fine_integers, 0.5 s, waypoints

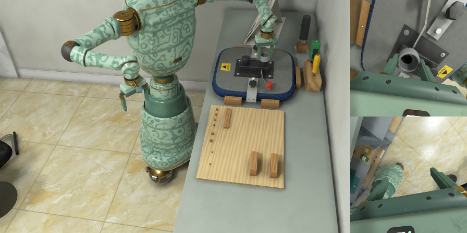R 358 -407 202, -1 0 -100, 0 -100 0, 110. L 455 358 162, 1 0 -100, -55 -84 -1, 52. Base. Camera 1639 -1098 1367, -61 43 -66, 62 78 -6
35848,-40712,20205,-31404,-44,111,11000,45514,35801,16177,-30045,9004,-177,5250,0,0,0

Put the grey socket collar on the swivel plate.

35838,-40700,20217,-31407,-48,108,11000,43997,36763,15086,-30039,9020,-175,4646,2,-6,1
